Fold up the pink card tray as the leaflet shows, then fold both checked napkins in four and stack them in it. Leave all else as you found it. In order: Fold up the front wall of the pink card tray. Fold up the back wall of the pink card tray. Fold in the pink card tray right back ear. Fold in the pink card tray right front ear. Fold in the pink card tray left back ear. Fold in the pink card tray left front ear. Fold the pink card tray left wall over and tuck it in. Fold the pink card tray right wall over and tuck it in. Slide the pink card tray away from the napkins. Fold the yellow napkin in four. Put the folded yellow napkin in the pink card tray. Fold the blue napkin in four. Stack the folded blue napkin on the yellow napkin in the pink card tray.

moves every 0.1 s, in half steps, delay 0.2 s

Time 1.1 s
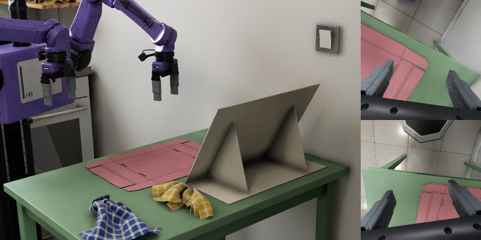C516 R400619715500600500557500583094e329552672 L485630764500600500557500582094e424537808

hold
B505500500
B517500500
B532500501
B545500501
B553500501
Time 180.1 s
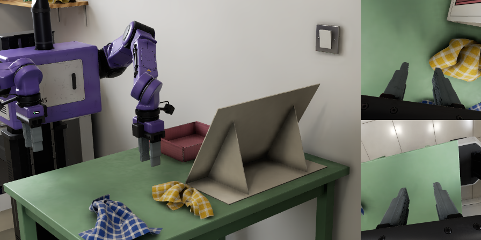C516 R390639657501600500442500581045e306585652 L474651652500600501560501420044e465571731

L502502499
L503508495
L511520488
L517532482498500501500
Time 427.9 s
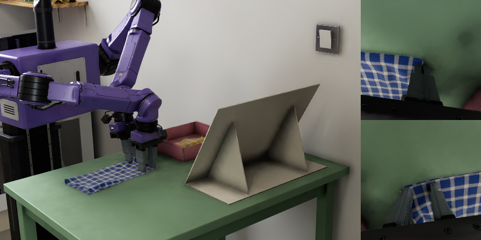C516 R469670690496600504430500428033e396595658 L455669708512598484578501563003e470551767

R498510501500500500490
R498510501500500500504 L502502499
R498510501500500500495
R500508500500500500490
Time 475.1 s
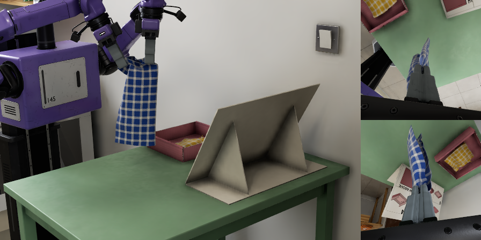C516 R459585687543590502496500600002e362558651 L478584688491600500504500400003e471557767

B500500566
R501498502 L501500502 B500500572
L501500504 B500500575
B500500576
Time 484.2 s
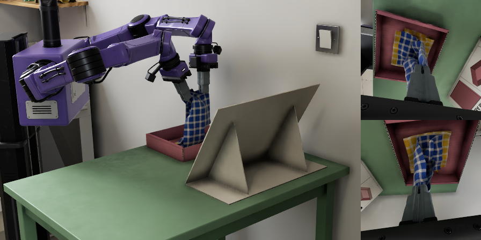C516 R504626731536591520434510575002e433578653 L518624744499599487566490425003e464576814

R514522479496504495500 L518524477497504497500
R514524479496504495500 L517524475497504497500
R514524479 L519524475496504495500
R516524478495504497500e500516494 L520526477496502495500
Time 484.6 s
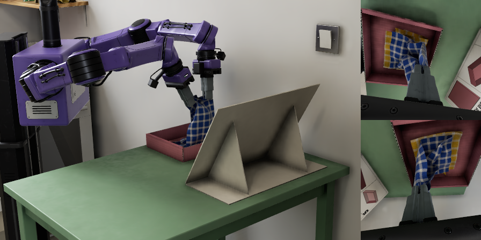C516 R507630728539591517437513576002e433579653 L521628740501599485563488424003e464580809

R516524478 L520526477496502495500
R516524478495504497500 L518524477495502497500
R515522480497502497500 L516522480497502497500
R509514484497502497500 L511516484497502497500
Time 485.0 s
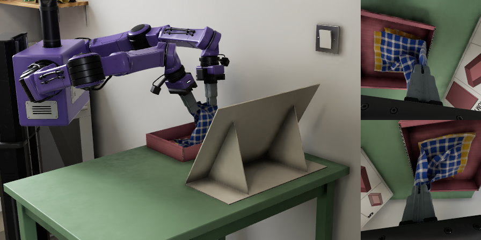C516 R510634724540590514438515577002e433582652 L525633736503598482562484423003e463585803

R505508490 L508510491
R503504495 L505504496
hold
R500500500
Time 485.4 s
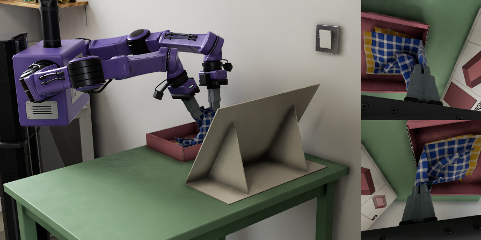C516 R512637721542590512439517578002e433583652 L527635733504598481561483422003e462587800

hold
hold
R497494503 L497496503
R494490508 L494492508
R489480516503500501500 L489480516503500501500
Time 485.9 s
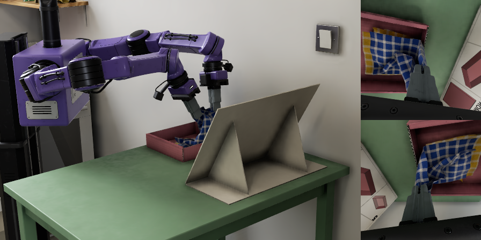C516 R512637721542590512439517578002e433583652 L527636733504598481561482422003e462587800

R480470523505498503500 L484470527505498503500
R478464528506498504500 L478464530506498504500
R476462529506498504500 L475462534506498504500
R477460531 L475462534506498504500e504474539
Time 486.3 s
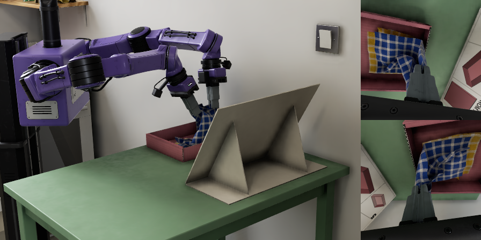C516 R510634724541590514439516578002e433581652 L525632736503598482561484422003e463583805

R477458531505498503500 L477458533506500504500
R477456531506498504500e501484508 L477458531506500504500
R476454529506500506500e501484508 L477456531506500504500
R478454528506500504500e501484510 L478456530506500504500
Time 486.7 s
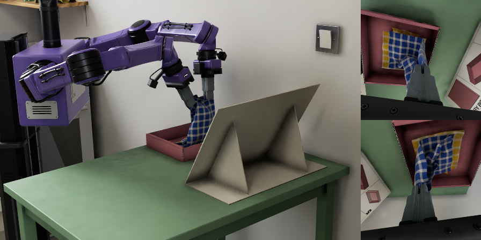C516 R506627730539591517438512577002e433577654 L521625741501599485562488422003e464578812

R478454528506500504500 L478454530506500504500
R478454528506500504500 L480454530506500504500
R479454526506500504500 L482454527506500504500
R482452523505502503500 L483454525506502504500
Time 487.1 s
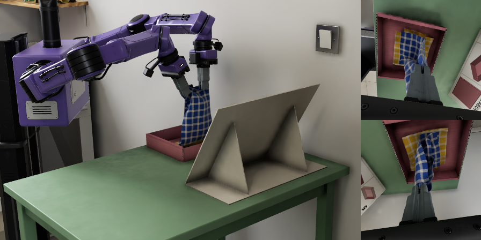C516 R502619735536591520438507578002e433574656 L517617747499599488562492422003e462573816

R484452522503502503500 L484452522506502504500
R484450522503502503500 L485450520506504504500
R484450520503504503500e500480513 L485450520
R484450520505504503500 L485450520505504503500
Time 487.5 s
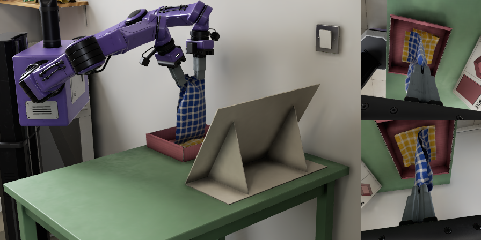C516 R499611739534591522438504578002e433569658 L514609751496600491562496421003e461569817

R485450520506504500500 L485448520503502503500
R491456518510502492500 L488446515502502506500
R499464515514500485500 L493446511499502509500
R502470512518500479500 L494446506495502510500
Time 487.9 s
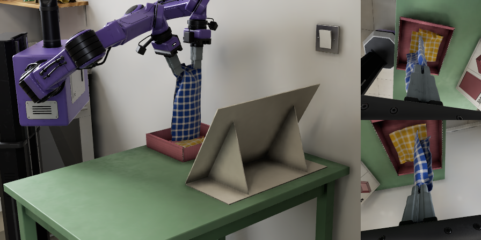C516 R496602742534591524440501580002e432566660 L511600754494600493560498420003e458565817

R505472509520500477500 L497446503493500511500
R506474511519500475500 L496446501492500509500
R506474511517500475500 L497448503494500508500
R505480509513500481500 L497460503496500508500
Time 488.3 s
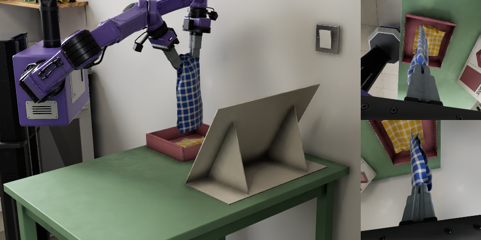C516 R496596745545583533440500580002e429568655 L510590755488599490560499420003e457564811

R504486505511500488500 L499476503497500505500
L498490501
hold
hold
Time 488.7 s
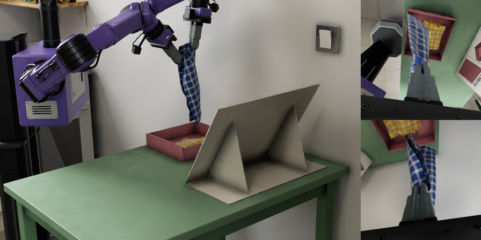C516 R497593746553575540440500580002e427569653 L510584755484598487560500420003e455564805

hold
hold
hold
hold
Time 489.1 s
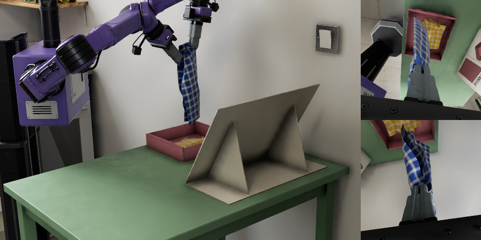C516 R497593746554574540440500580002e427569653 L510583756484598487560500420003e455564805

hold
hold
hold
R500500500500500500510
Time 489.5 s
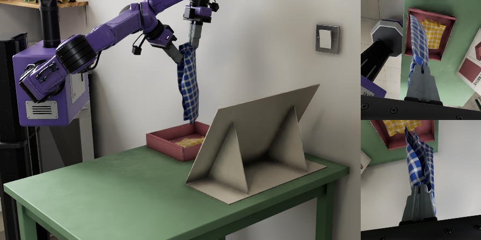C516 R497593746553574540440500580002e427569653 L510584756484598487560500420003e455564805

R500500500500500500529
R497500499501500497500
R497498499503500497524
R494496496506500492500 L500500500
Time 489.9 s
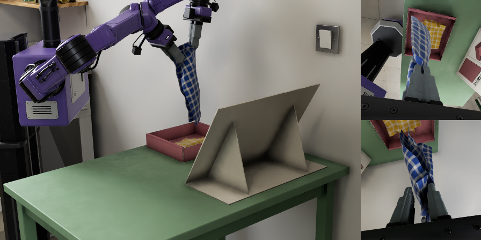C516 R497593746554574540440500580031e427570653 L510584756484598487560500420003e455564805

R492496494509500489518e487520479
R487494492511500484500e480528471
R486494490513500481503
R489494491511500484500
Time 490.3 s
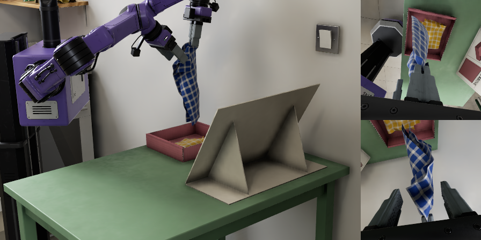C516 R496592745557570543440500580073e425572649 L510584756484598487560500420003e455564805

R492496496
hold
hold
hold
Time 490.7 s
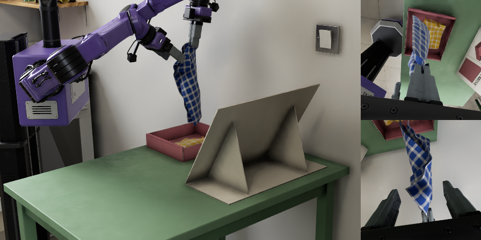C516 R495591744563562547440500580076e422575646 L510584755484598487560500420003e455564805

hold
hold
hold
hold
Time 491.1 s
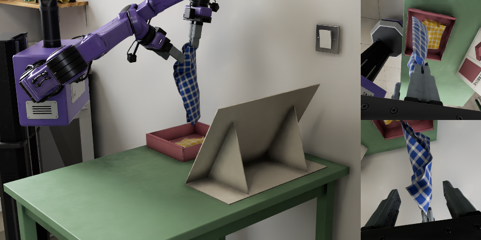C516 R495591744563562547440500580076e422575646 L510584756484598487560500420003e455564805

hold
hold
hold
hold
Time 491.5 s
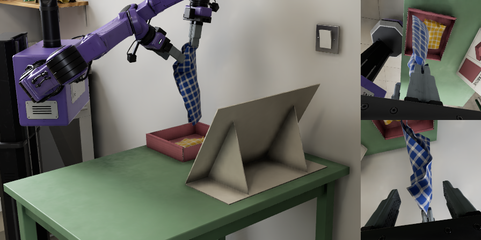C516 R495591744563562547440500580076e422575646 L510584756484598487560500420003e455564805

hold
hold
hold
hold
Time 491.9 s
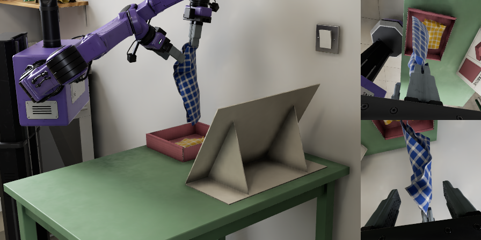C516 R495591744563562547440500580076e422575646 L510584756484598487560500420003e455564805

hold
hold
hold
hold
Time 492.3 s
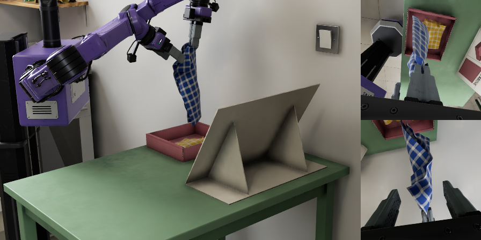C516 R495591744563562547440500580076e422575646 L510584756484598487560500420003e455564805

R498498501502500499500 L500500500500502500500
R494498502504500501504 L500498500500506500500
R489496506509500503500 L498498501499514498500
R484494509515500506507 L498498501499522498500
R481492513517502507500 L498498501501528496500
R481490513517502507504 L500498500501530496500
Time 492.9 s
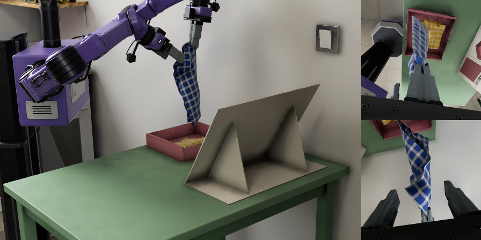C516 R493591745562561549440497580083e421576645 L510583756484598488556499417003e455565804

R479490513517502507500 L499498498500530494500
R479490513519500506500 L500498500501530496500
R482490515519500506500 L498498501501530496500
R483492512517500507500 L498498501501530496500e491504480
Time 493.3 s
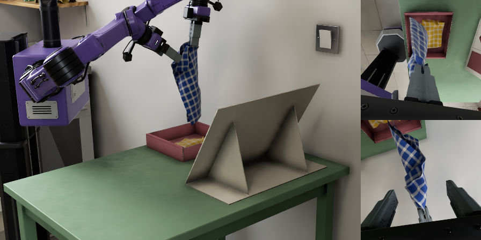C516 R490589747560558555442486580087e419577644 L510583755485598491540498408003e454566800

R488494508513500506500 L497498499501530496500
R494496506509500503503 L497498499501530496500
R499498503507500502500 L497498499501530496500
R501498502505500503500 L498498501501530496500
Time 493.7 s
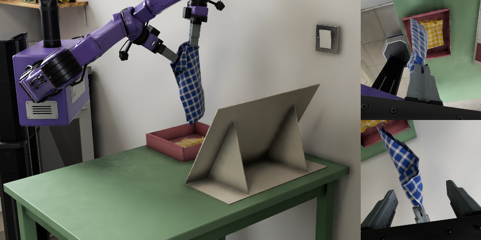C516 R487588749558554560443475578090e418578643 L509583755486599494520497402003e453566797

R501498502505500503500 L497498499501532496500e496488506
R501498502505502503500 L497498499500532494500
R501498502507502502500 L497498499498532494500
L497500499498530494500
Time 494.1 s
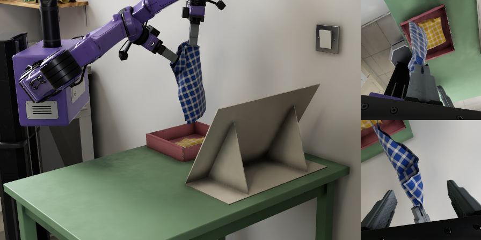C516 R487588749558553562443472577090e418578643 L509583755488599497503497400003e452565798

R501498502505500503500 L497498499499530496500
R501498502505500503500 L499498498499530496500
R500496500507500502500 L499498496501530496500
R500496500507500502500 L497500497501530496500
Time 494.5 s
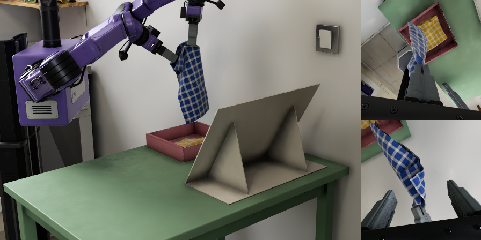C516 R487587749557552563444469577090e418578642 L509582755490600498484497401003e452562800

L497498497501530496500
R499498503505500503500 L497498499500530494500
R501498502505500503500 L497498499498530494500
R501498502505500503500 L497498499499532496500
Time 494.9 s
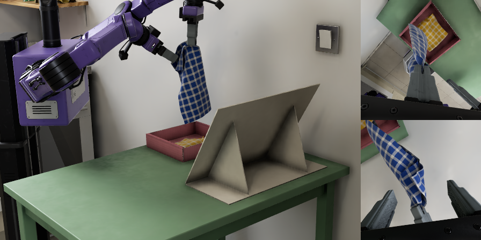C516 R487587749557550565444465575090e417579642 L508582754493600500466498406003e451561802

R501498502505500503500 L497498499501530496500e494490506
R501498502 L497498499501528496500
R500498500504500501500 L497500499501520496500
L500500500499514498500
